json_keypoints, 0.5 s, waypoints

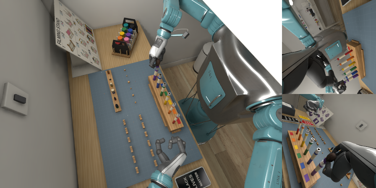R 435 -112 178, -3 14 -99, 75 66 7, 3, tips 18 35 103, 19 60 105, 6 45 63. L 452 242 203, 7 -95 -31, 100 7 0, 12, tips 17 -28 107, 18 -66 107, 6 -43 74. Base. Camera 560 313 717, -5 -45 -89, -99 11 0
{"right": {"points": [437.8, -128.6, 296.8, 426.2, -119.3, 177.2, 443.1, -104.4, 178.8], "thumb": [18.2, 34.8, 103.2], "index": [19.2, 59.9, 104.8], "middle": [6.2, 44.9, 62.7]}, "left": {"points": [443.8, 356.0, 240.0, 467.6, 243.2, 203.2, 436.1, 241.0, 203.1], "thumb": [17.2, -27.8, 106.7], "index": [17.9, -65.9, 107.2], "middle": [6.3, -43.1, 74.4]}, "base": [0.0, 0.0, 0.000]}

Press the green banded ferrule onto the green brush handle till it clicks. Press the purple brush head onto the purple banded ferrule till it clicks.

{"right": {"points": [439.0, -126.8, 296.3, 426.5, -118.9, 176.8, 441.5, -105.8, 177.8], "thumb": [18.2, 36.7, 102.5], "index": [19.2, 56.7, 104.1], "middle": [6.2, 44.6, 63.3]}, "left": {"points": [445.2, 355.5, 240.4, 468.3, 242.6, 203.5, 438.1, 240.5, 203.4], "thumb": [17.3, -27.8, 105.8], "index": [17.8, -65.9, 107.2], "middle": [6.3, -43.1, 74.6]}, "base": [-0.1, 0.1, 0.000]}
